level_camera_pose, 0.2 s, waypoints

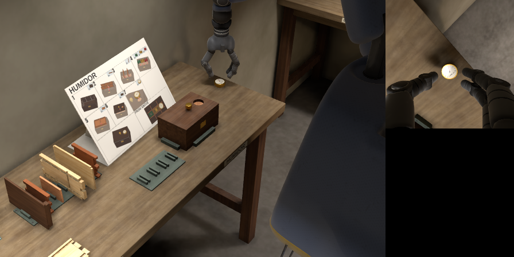R 113 1110 1792, 1 100 0, 99 -1 11, 53, tips 0 -38 177, 15 37 178, -15 37 178. Base. Camera 1175, 0 62 79, 100 0 0
R528778698501600500599499511053t500500500i500500500m500500500 B500500500

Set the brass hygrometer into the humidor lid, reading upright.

R528783698501600500599499512053i500501500
